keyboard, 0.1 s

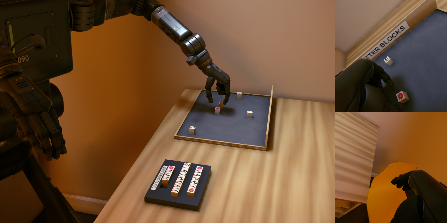R -252 374 697, 0 100 0, 81 0 -59, 96, tips 15 -12 123, 21 106 124, 4 106 125, -13 107 122, -28 104 102. L 187 560 1365, 0 100 -1, -96 0 29, 21, tips 15 -21 124, 15 -72 125, 6 -44 74, -10 -40 66, -22 -39 59. Base. Camera 619, 0 41 91, 100 0 0

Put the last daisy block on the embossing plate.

L> f8 x7
